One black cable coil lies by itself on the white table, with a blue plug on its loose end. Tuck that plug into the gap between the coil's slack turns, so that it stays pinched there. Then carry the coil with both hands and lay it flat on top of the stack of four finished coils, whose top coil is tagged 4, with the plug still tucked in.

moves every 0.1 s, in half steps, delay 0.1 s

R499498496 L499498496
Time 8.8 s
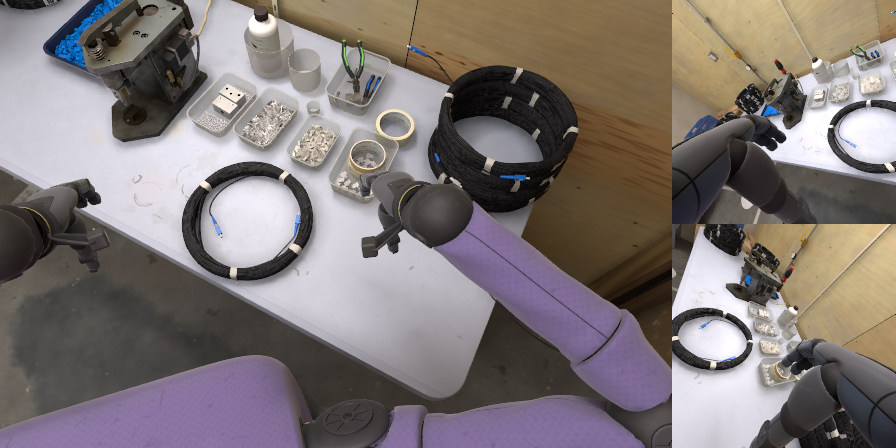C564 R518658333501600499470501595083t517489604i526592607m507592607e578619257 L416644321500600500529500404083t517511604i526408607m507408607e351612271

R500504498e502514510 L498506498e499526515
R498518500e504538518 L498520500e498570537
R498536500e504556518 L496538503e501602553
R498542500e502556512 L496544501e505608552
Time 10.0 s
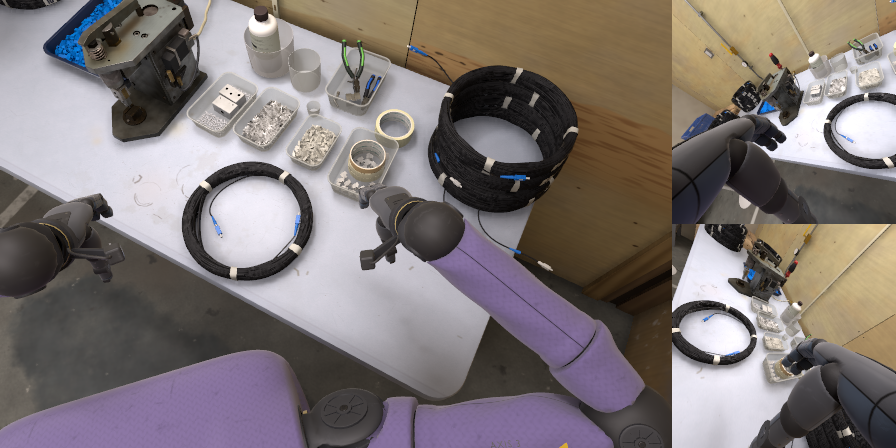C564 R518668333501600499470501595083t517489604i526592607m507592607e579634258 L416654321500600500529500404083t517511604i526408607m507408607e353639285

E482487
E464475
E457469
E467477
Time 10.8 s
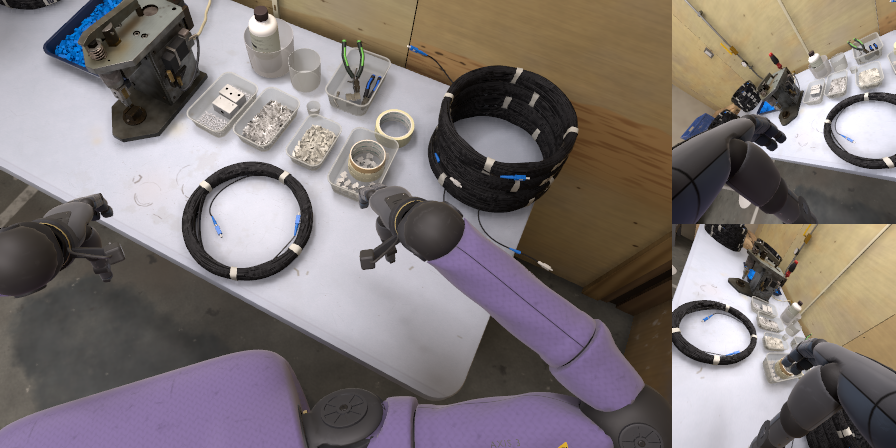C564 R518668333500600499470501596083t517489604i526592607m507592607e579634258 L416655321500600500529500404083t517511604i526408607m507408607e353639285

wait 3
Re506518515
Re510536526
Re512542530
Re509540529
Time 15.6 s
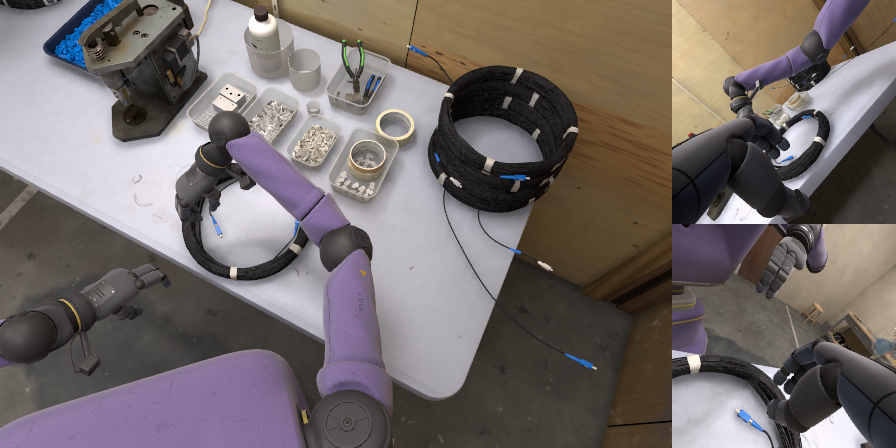C564 R435708361500600499412500453017t517523605i526556606m507556606e506684329 L418700314520595524440531426055t517495606i526425607m507425607e324675264

R507536497501496502500
R510554498500496500500
R510562498502496499500
R507564497
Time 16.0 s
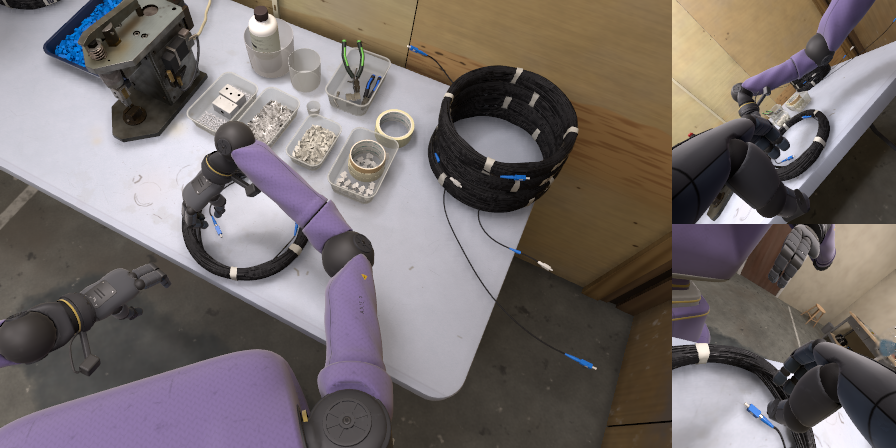C564 R436717361500600500413500451017t517523605i526556606m507556606e506688328 L418700314520595524440531426055t517495606i526425607m507425607e324675264

R505560496
R501546497500500500500
R501530497
R501520497
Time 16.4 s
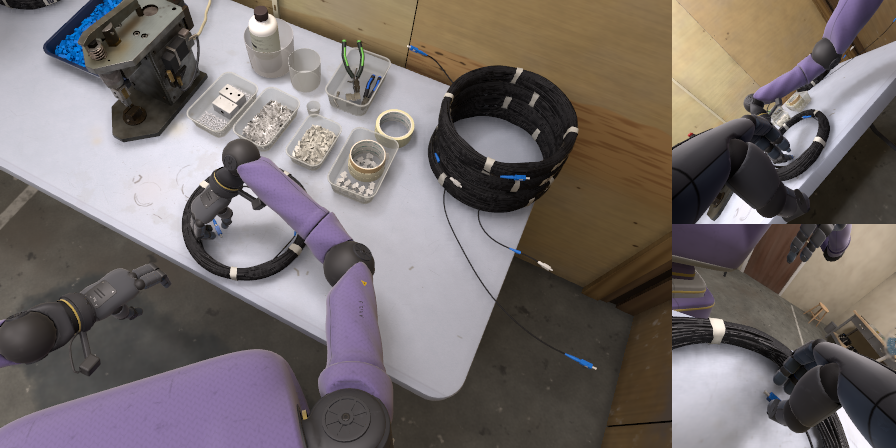C564 R437729361500600500413500450017t517523605i526556606m507556606e507694325 L418700314520595524440531426055t517495606i526425607m507425607e324675264

R501516497
R499508498
hold
Rt500501501
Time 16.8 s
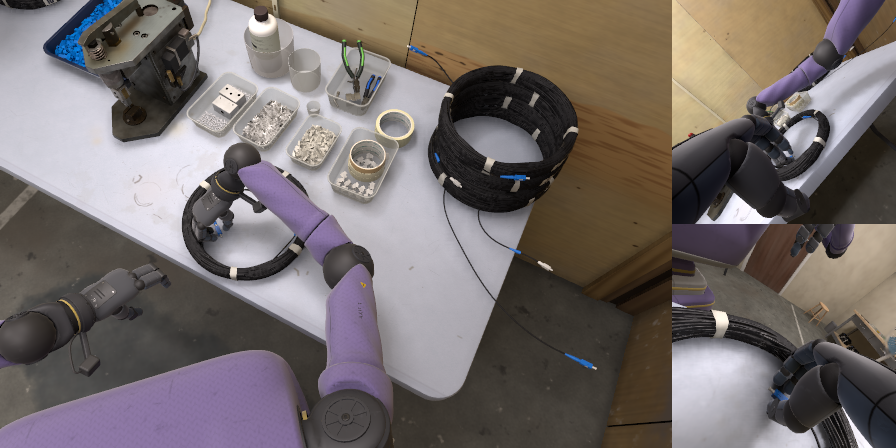C564 R437731361500600500413500450018t517523605i526556606m507556606e507695325 L418700314520595524440531427055t517495606i526425607m507425607e324675264

Rt499501501
hold
R501502497
R501498497
R502496495
R503496492
hold
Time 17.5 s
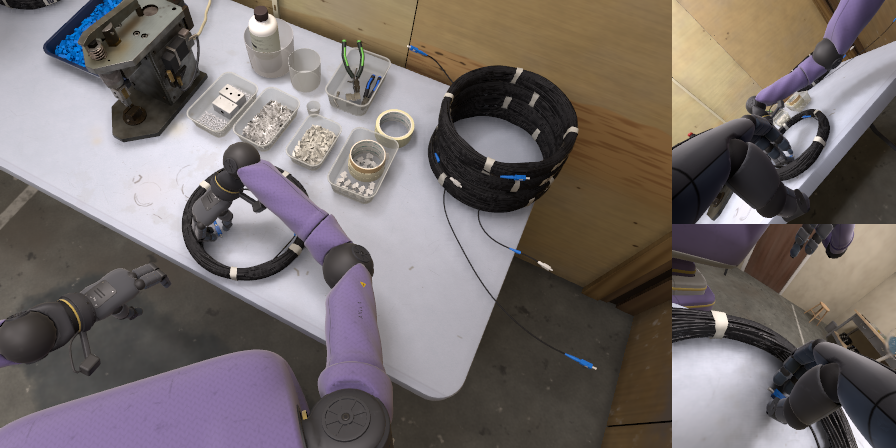C564 R437731361500600500413500450017t517524606i526556606m507556606e507695325 L418700314520595524440531426055t517495606i526425607m507425607e324675264

R503500497
R501502497
R501504497
Rt500500499
hold
R501504497t500499499
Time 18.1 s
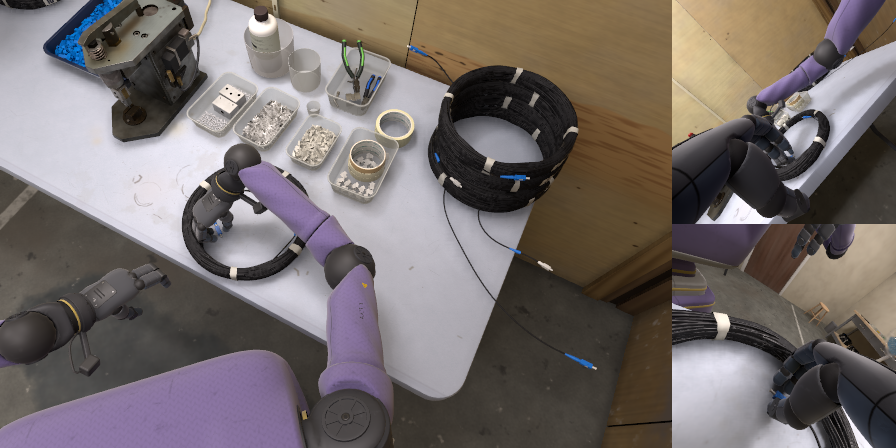C564 R437731360500600500413500450017t516524606i526556606m507556606e507695325 L418700314520595524440531426055t517495606i526425607m507425607e324675264

hold
Rt500503500i500496500m500496500
hold
Ri500496500m500496500
Rt500504500i500495500m500495500
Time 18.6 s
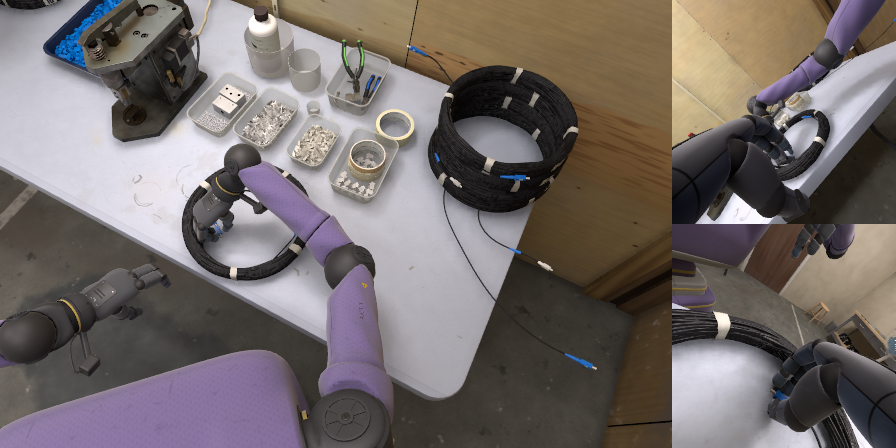C564 R437731360500600500413500450013t516524605i526553606m507553606e507695325 L418700314520595524440531426055t517495606i526425607m507425607e324675264

hold
Rt500505500i500495500m500495500
Rt500505500i500495500m500495500
Rt500506500i500495500m500495500
